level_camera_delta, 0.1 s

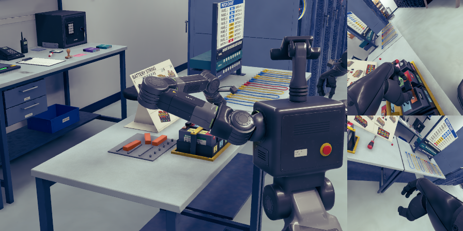R 689 588 2089, 0 100 1, -47 -1 88, 32, tips 15 24 124, 24 71 126, 6 70 125, -10 40 66, -22 39 60. L 200 672 1961, 0 100 -1, -43 -1 -90, 20, tips 15 -23 124, 16 -72 125, 6 -44 73, -10 -40 65, -21 -39 58. Base. Camera 792, 0 31 95, 100 0 0

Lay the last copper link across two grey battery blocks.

R500500500500500500501t500500501i500500500m500500500r499500500l500500499 L498476500500500500512t500508501i500495501m500500501l500500501 B500500500
